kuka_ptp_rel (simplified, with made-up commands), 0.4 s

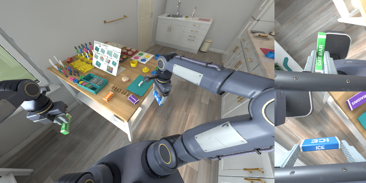R joints 2 -4 9 109 -20 78 -79, 335 -257 262, 0 0 -100, 100 0 0, 96. L joints -15 -4 -8 109 -21 78 12, 336 259 260, -1 0 -100, -1 -100 0, 17. Torso joints 542. Base. Head -19 49. Camera 44 -24 693, 63 -21 -75, -32 -95 0

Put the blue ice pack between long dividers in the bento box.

R: PTP_REL {A1 -0.06, A2 0.00, A3 0.08, A4 0.01, A5 -0.02, A6 0.03, A7 0.14}
R: GRIP(92.7)
L: PTP_REL {A1 0.06, A2 -0.04, A3 -0.07, A4 0.01, A5 0.01, A6 -0.03, A7 -0.13}
L: GRIP(14.1)
SET_base({forward 34.3, left 117.3, turn_left -14.65})
